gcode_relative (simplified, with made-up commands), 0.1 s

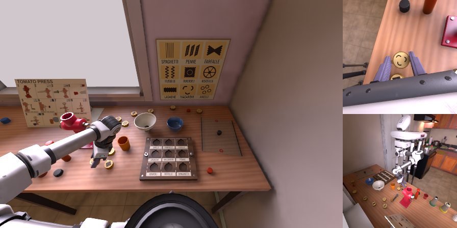R 523 363 57, -26 53 -81, 90 43 -1, 42. Base. Head 0 43. Camera 253 0 609, 73 0 -68, 0 -100 0

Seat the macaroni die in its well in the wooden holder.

G91 G1 X1.1 Y-6.5 Z6.6 A0.0 B-0.3 C-4.0 S32.3
